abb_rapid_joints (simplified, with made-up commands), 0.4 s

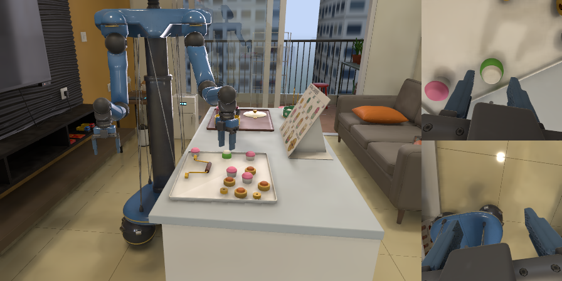R joints 9 4 111 0 -112 -9, 452 -271 807, 5 0 -100, 0 -100 0, 94. L joints 5 46 57 0 -103 -60, 683 268 881, 0 0 -100, -82 -57 0, 51. Torso joints 627. Base. Camera 1931 -21 1361, -93 16 -34, 18 98 -1
T_ROB_R: MoveAbsJ [8.7,3.8,111.0,0.4,-111.9,-8.7], v10, fine, tool0;
T_ROB_R: g_MoveTo 94.0;
T_ROB_L: MoveAbsJ [5.0,46.4,57.0,0.0,-103.4,-60.1], v10, fine, tool0;
T_ROB_L: g_MoveTo 50.5;
Set_torso [626.8];
Set_base [0.0,0.0,0.0];

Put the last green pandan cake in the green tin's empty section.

T_ROB_L: MoveAbsJ [5.0,45.6,52.8,0.0,-98.5,-60.2], v100, fine, tool0;
T_ROB_L: g_MoveTo 47.5;
Set_base [0.1,0.0,0.0];
